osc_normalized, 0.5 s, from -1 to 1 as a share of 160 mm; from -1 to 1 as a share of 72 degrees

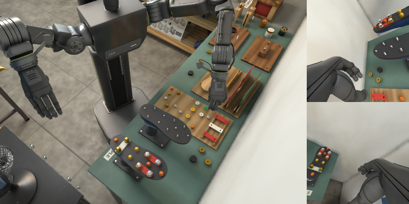R 434 -368 476, 0 0 -100, 100 0 0, 81, tips 13 -10 103, 18 89 104, 3 90 105, -11 90 102, -24 88 86. L 594 156 260, -1 0 -100, -84 54 1, 26, tips 13 -20 104, 20 -59 105, 5 -59 105, -8 -34 55, -18 -33 50. Base. Camera 891 -315 1015, -47 30 -83, 52 85 2

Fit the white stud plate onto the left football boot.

[0.000, 0.000, 0.000, 0.000, 0.000, 0.000, -1.00, 0.000, 0.000, 0.000, 0.000, 0.000, 0.000, 0.000, 0.000, 0.000, 0.000, 0.000, 0.000, 0.000, 0.000, 0.000, 0.121, 0.272, -0.597, -0.004, -0.007, -0.276, 0.21, -0.007, 0.088, 0.025, 0.005, -0.055, 0.010, 0.000, -0.048, 0.014, 0.000, 0.000, 0.016, 0.000, 0.006, 0.013, 0.000, 0.000, 0.000]
